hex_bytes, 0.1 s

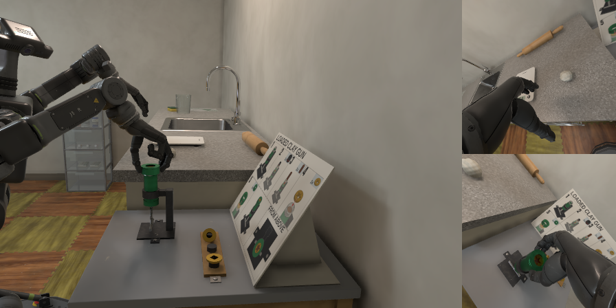R -208 250 891, 0 100 -1, 87 0 50, 43, tips 15 18 124, 24 75 125, 6 76 126, -10 40 58, -21 40 53. L -369 155 1266, 0 100 0, -88 0 -48, 96, tips 15 12 123, 21 -106 124, 4 -106 125, -13 -107 122, -28 -104 102. Camera 437, 1 23 97, 100 -3 0

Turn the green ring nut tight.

7FE8057FC80180BA84B698008008008008008008008008008008008007FB80C7F0800800800800800800000800800800800800800800800800800800800800800800
